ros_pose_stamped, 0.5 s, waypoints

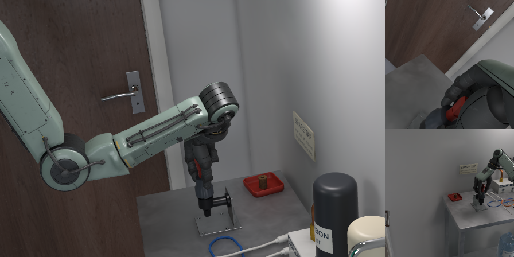R 483 172 136, 0 0 -100, -27 96 0, 28, tips 20 32 149, 31 80 150, 8 79 150, -13 49 79. Camera 467 -1144 821, 1 92 -39, 99 -6 -12
pose: {position: {x: 0.4828, y: 0.1719, z: 0.1360}, orientation: {x: -0.138, y: 0.990, z: 0.002, w: 0.001}}
gripper: {position: 0.0283}
thumb: {thumb_x: 0.0198, thumb_y: 0.0319, thumb_z: 0.1488}
index: {index_x: 0.0308, index_y: 0.0796, index_z: 0.1503}
middle: {middle_x: 0.0078, middle_y: 0.0791, middle_z: 0.1502}
ring: {ring_x: -0.0134, ring_y: 0.0486, ring_z: 0.0792}

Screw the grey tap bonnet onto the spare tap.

pose: {position: {x: 0.4820, y: 0.1720, z: 0.1360}, orientation: {x: 0.034, y: 0.999, z: 0.002, w: 0.000}}
gripper: {position: 0.0112}
thumb: {thumb_x: 0.0207, thumb_y: 0.0507, thumb_z: 0.1435}
index: {index_x: 0.0297, index_y: 0.0686, index_z: 0.1471}
middle: {middle_x: 0.0079, middle_y: 0.0685, middle_z: 0.1465}
ring: {ring_x: -0.0134, ring_y: 0.0486, ring_z: 0.0725}
